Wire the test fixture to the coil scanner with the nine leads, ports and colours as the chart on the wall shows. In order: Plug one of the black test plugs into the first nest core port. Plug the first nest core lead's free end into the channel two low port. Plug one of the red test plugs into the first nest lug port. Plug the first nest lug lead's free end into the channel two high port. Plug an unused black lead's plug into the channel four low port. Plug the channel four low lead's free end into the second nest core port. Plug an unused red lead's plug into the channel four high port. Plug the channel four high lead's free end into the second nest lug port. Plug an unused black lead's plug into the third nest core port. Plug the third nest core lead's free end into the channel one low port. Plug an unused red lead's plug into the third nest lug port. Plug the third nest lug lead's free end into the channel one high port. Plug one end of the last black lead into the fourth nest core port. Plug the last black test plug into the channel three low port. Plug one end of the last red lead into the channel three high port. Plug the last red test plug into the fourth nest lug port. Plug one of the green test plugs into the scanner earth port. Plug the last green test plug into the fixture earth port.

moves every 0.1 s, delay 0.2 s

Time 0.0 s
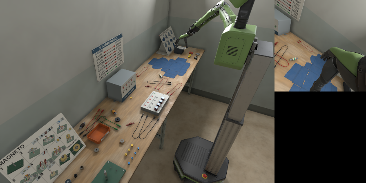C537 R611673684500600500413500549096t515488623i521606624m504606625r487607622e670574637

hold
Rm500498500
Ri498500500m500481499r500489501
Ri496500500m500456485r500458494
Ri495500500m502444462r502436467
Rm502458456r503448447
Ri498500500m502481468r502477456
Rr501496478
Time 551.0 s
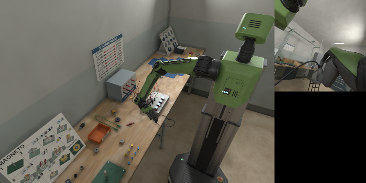C537 R532703454547550427499418443002t517535606i519557608m507546562r490544556e547648533

B500500425
B500500422
B500500420
B500500418
B500500417
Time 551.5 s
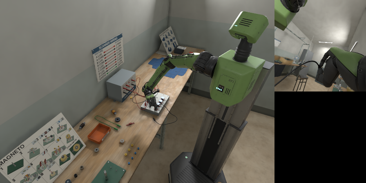C537 R534703484525550417483418445002t517535606i519557608m507546562r490544556e571648557

B500500417
B500500418
B500500419
B500500420
B500500423
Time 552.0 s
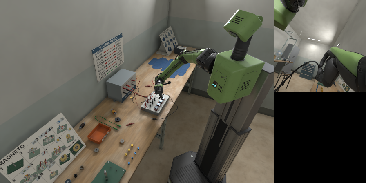C537 R547703516498550413467418453002t517535606i519557608m507546562r490544556e604648573

B500500427
B500500432
B500500437
B500500442
B500500447
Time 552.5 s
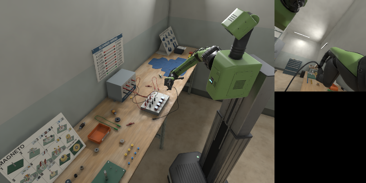C537 R566703539474550417455418464002t517535606i519557608m507546562r490544556e636648578

B500500453
B500500460
R499500499 B500500467
B500500475
B500500483
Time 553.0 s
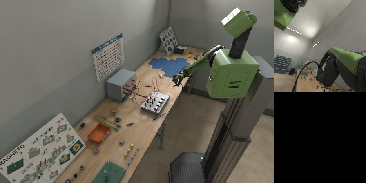C537 R581703551460550423449418473002t517535606i519557608m507546562r490544556e656648577

R499499499 B500500490
hold
hold
R500500500t503508496
hold
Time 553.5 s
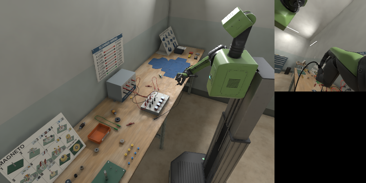C537 R585703554456550425448418476002t517535606i519557608m507546562r490544556e660648577

hold
hold
hold
hold
hold
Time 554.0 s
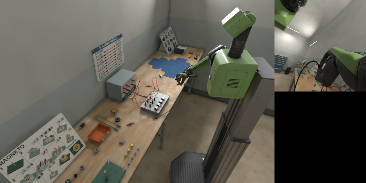C537 R585703554456550425448418475002t519534606i519557608m507546562r490544556e660648577

R498499498499500500500
R491496490496501498500
R482492481492501497500
R473485473488501496500
R468480469486502495500
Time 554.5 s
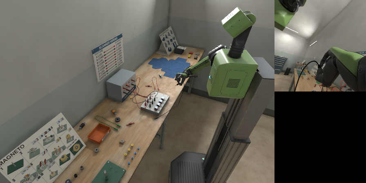C537 R582702551457548423446418479002t519534606i519557608m507546562r490544556e660650576

R466477468486502496500t501510495i501492495
R466473469488502497500t500512494i501490494
R467470471490501499500t501514492i502488493
R468467473492502500500t501515491i502487492
R469464474494501501500t502517489i504485490
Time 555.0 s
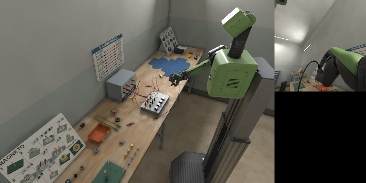C537 R565688534458531415440420500002t519534607i518557608m507546562r490544556e658658571

R471461475495501501500t502519488i504484489
R474459477496501502500
R476456479496501503500t502520488i504482489
R477454482497501504500
R479452484498501505500
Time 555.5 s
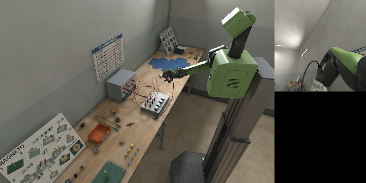C537 R550667520456522413442419509002t519534607i518557608m507546562r490544556e652663571

R482451487499501505500
R484450490499500505500
R487448493498499506500
R489447495498498507500
R491447498499498507500
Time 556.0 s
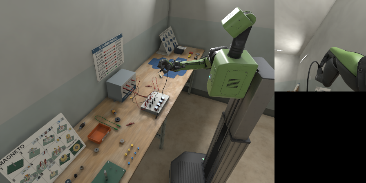C537 R540640513454515412449415512002t519534607i518556608m507546562r490544556e639663574

R493447502499497507500
R496447506499495507500
R498447509500494507500
R500448514500494505500
R502449519500493504500t501521487i504483488
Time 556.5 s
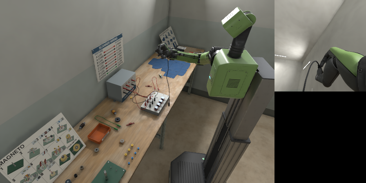C537 R536610514460508409460409510002t519534607i518556608m507546562r490544556e625654580

R504453525501493503500
R505457531502493501500
R507461537502494498500
R508465540502496497500
R510470543503497496500
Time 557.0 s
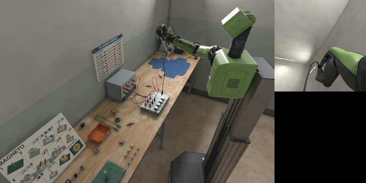C537 R539584527471510405463407501002t519534607i518556609m507546562r490544556e621637587

R512473545503499495500
R513475546502501495500
R514476547502503495500
R515477547501505495500
R517478546501507495500
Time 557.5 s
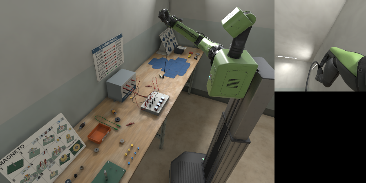C537 R545569552474517405455411496002t519534607i518556609m507546562r490544556e626621590

R517479546501509496500
R518478546501511498500
R518478546500513498500
R518478545500515499500
R518478545500517500500
